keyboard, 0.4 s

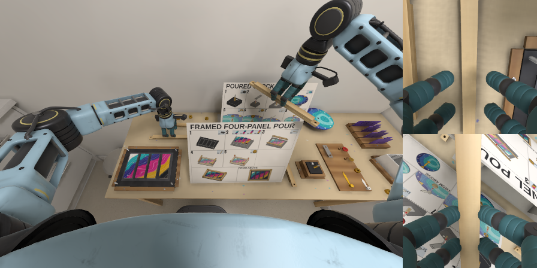R 278 327 355, 0 100 0, -79 0 -62, 14, tips 19 -16 130, 19 15 130, -19 15 130, -19 -15 130. L -156 578 385, 0 100 0, 0 0 -100, 30, tips 18 23 131, 19 -23 131, -19 -23 131, -19 23 131. Base. Head 0 57. Camera 647, 0 84 54, 100 0 0

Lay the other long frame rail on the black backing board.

R> x14 L> d2 f35
